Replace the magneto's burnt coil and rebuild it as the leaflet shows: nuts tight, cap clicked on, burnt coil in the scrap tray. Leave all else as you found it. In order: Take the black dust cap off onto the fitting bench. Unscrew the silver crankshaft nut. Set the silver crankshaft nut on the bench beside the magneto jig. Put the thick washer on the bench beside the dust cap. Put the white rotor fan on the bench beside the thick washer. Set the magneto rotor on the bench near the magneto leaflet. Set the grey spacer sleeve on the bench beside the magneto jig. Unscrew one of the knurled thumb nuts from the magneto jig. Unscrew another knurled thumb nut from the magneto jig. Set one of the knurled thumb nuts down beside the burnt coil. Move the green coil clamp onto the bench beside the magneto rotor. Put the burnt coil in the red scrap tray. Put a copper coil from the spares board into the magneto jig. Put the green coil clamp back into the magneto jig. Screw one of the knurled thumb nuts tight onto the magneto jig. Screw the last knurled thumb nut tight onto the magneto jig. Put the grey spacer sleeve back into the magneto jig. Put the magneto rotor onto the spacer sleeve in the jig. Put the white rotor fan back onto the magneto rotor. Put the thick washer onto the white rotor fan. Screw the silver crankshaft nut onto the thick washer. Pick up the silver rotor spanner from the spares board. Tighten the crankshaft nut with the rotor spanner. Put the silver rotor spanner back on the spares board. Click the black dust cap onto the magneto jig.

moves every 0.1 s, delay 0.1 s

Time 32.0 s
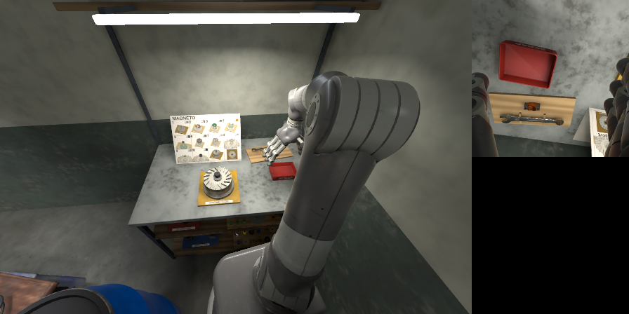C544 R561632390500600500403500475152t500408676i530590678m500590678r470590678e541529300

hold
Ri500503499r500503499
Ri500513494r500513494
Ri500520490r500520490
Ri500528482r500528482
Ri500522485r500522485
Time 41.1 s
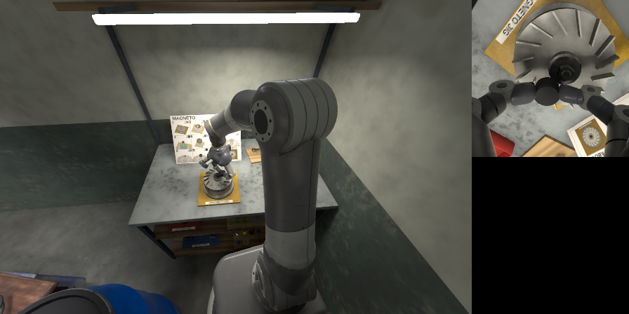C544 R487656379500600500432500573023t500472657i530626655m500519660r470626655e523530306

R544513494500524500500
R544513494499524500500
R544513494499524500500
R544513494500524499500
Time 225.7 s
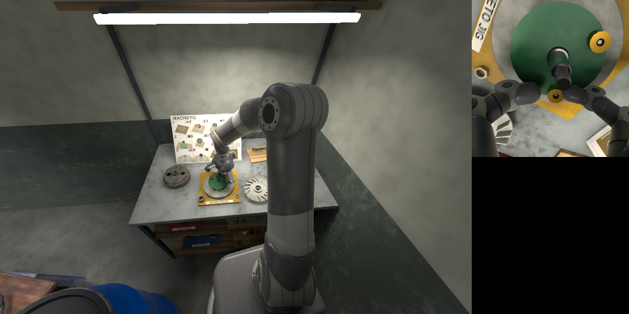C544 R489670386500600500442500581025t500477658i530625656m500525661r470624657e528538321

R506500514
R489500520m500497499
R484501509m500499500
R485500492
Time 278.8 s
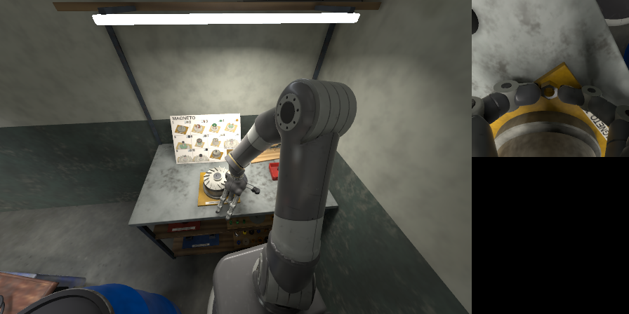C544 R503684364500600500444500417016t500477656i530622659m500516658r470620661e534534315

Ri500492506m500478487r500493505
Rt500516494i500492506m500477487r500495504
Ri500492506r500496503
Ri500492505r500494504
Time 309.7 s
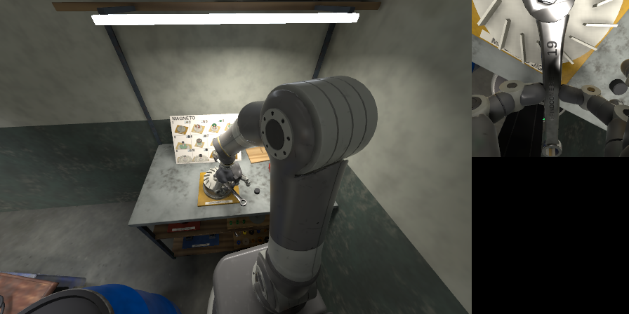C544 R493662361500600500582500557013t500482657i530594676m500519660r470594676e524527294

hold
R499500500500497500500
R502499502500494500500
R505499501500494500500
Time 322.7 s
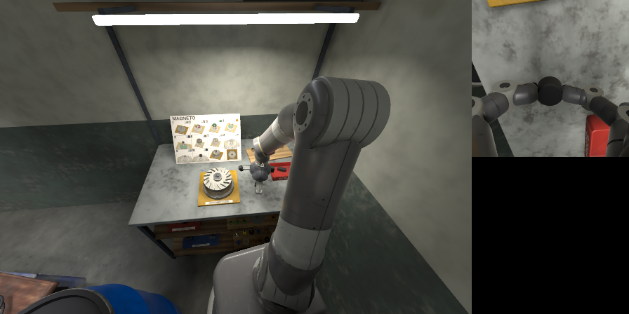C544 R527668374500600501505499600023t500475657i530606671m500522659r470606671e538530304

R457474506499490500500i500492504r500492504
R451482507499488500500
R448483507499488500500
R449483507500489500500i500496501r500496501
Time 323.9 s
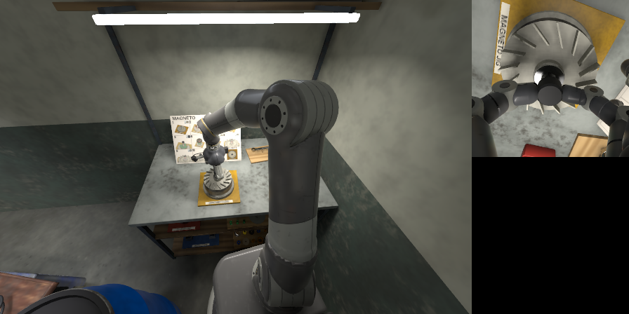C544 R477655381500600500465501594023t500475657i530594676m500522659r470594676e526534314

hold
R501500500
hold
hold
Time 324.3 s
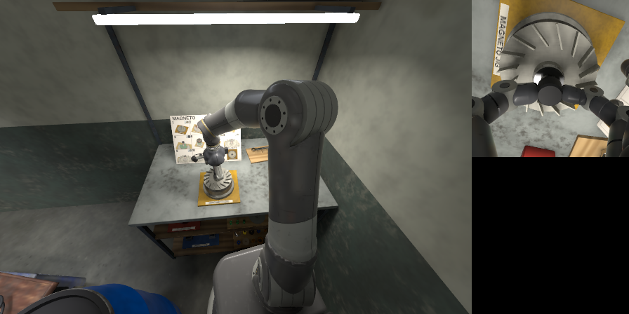C544 R477655381500600500466500594023t500475657i530594676m500522659r470594676e527534314

R501504499
R501507498
R500510499
R500511500
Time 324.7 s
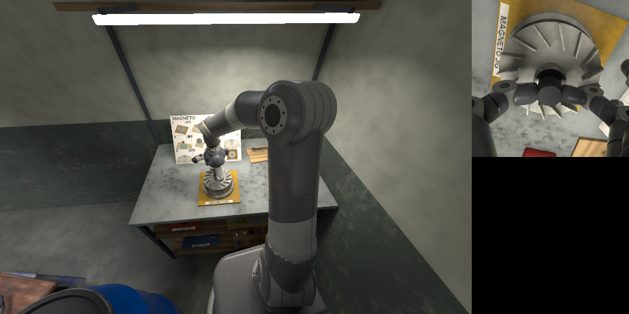C544 R477658381500600500466500594023t500475657i530594676m500522659r470594676e526534315

R500510500
R500508500
hold
hold
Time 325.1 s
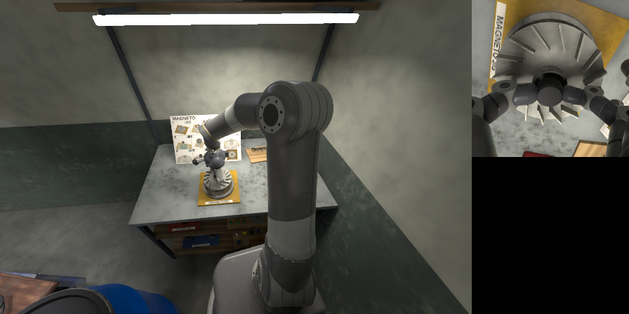C544 R477660381500600500466500594023t500475656i530594676m500521659r470594676e526535316

Rt500512495m500480490
R500505500t500504499m500492498
Rt500499500m500500501
R500504499t500498500m500502500
R500501499t500497500m500503500
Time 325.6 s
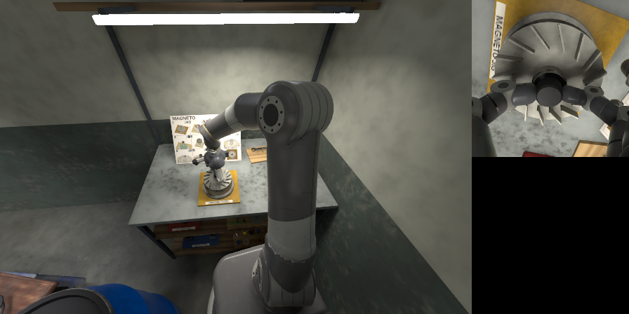C544 R477660381500600500466500594027t500473656i530594676m500523659r470594676e526535316

R500494500t500496500m500504500
R500481500t500489504i500514493m500514505r500514493
R501467499t500487510i500520489m500518510r500517491
R503456496500498500500m500514509r500521488
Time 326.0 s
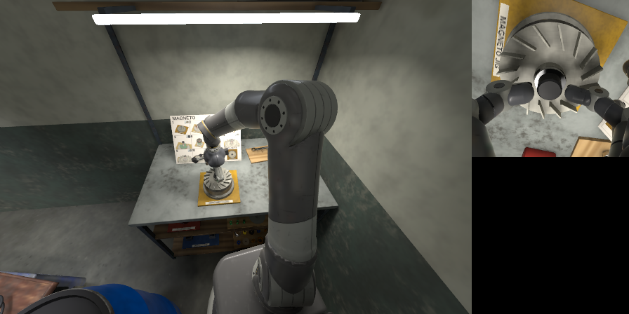C544 R477652381500600500466500594046t500464660i530605671m500534663r470604671e527533311

R506451491500497500500i500518488r500515490
R510454486500496500500m500501502r500512491
R513460483499495499500i500509493r500509493
R511471486499496499500i500504497r500507495
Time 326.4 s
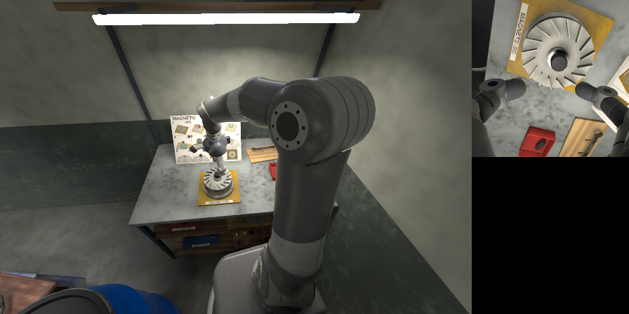C544 R481632375500600501460499592060t500458667i530623659m500541669r470621660e528527295

R506483491499497500500
R503493496t500500499
R502498499
Rr500501499
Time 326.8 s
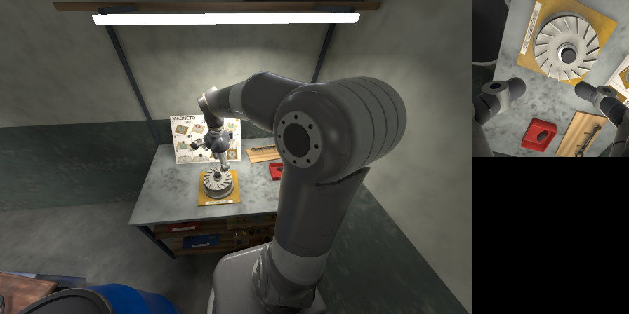C544 R483628372500600500457499590060t500458667i530624657m500541669r470623658e528526290

hold
hold
Rr500502498
hold
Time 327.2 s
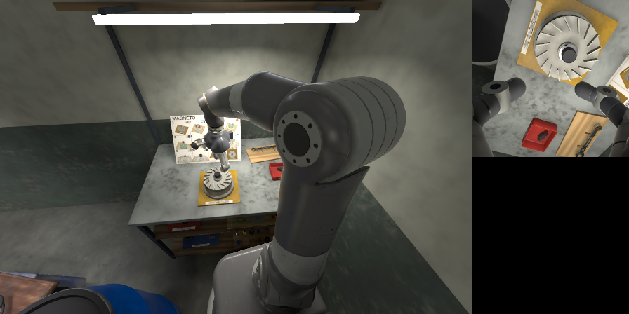C544 R483628373500600500457500590060t500458666i530624657m500541669r470623658e528526291

hold
hold
hold
hold
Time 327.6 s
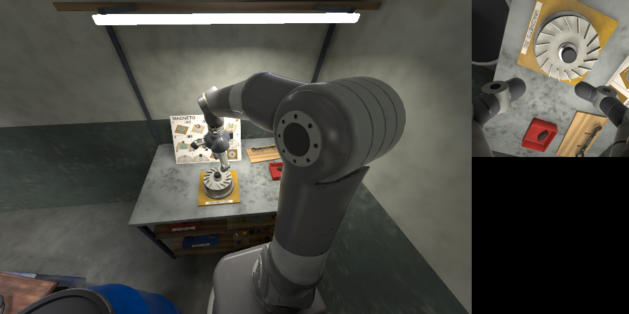C544 R483628373500600500457500590060t500458666i530624657m500541669r470623659e528526291

done
